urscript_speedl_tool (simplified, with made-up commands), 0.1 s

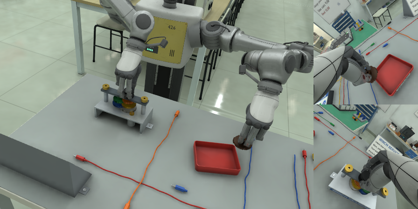R -38 524 733, 0 100 0, -37 0 -93, 22, tips 15 31 134, 26 68 135, 6 69 135, -11 47 60. L 320 519 547, 0 100 0, 36 0 93, 9, tips 16 -36 134, 26 -63 136, 7 -61 136, -11 -46 63. Camera 648, 7 61 79, 99 -11 0

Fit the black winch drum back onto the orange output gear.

right: speedl(in_tool([-0.001, -0.004, 0.002, 0.00, 0.00, 0.00]), a=5)
right: rq_move(201)
right: set_thumb([-0.005, -0.045, 0.010])
right: set_index([0.006, 0.027, 0.006])
right: set_middle([0.000, 0.030, 0.010])
right: set_ring([0.000, 0.000, 0.000])
left: speedl(in_tool([0.119, -0.010, 0.064, 0.00, 0.00, 0.00]), a=5)
left: rq_move(255)
left: set_thumb([0.000, 0.000, 0.000])
left: set_index([0.000, 0.000, 0.000])
left: set_middle([0.000, 0.000, 0.000])
left: set_ring([0.000, 0.000, 0.000])
